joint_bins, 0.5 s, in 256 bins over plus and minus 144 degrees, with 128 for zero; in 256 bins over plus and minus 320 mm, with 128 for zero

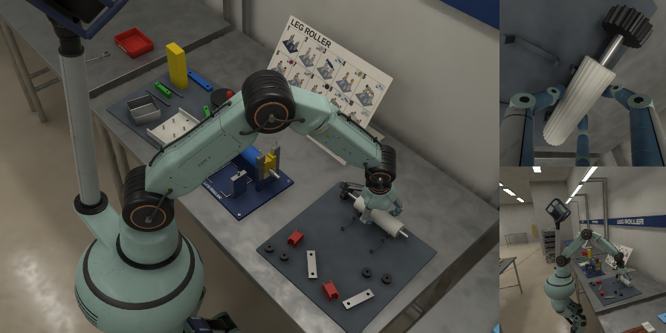R joints 34 35 92 23 36 -53, 496 -298 896, 25 1 -97, 97 6 25, 57, tips 0 -37 147, 32 19 147, -30 18 147. Torso joints 257. Base. Camera -339 -729 2076, 43 50 -75, 76 -65 0

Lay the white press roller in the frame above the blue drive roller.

128 128 128 128 128 128 0 128 137 124 117 122 123 139 122 123 128 128 128 128
